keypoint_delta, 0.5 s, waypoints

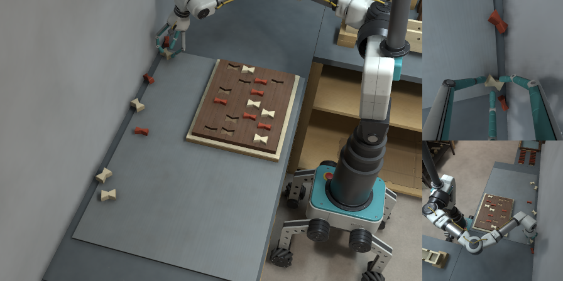R -130 1415 1597, -26 96 7, -61 -23 76, 36, tips 0 -24 200, 22 12 200, -21 12 200. Base. Camera 2259, 2 78 63, 100 -2 0

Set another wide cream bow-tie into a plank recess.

R500517499481494524519508477t500512500i491494500m509494500 B500500500
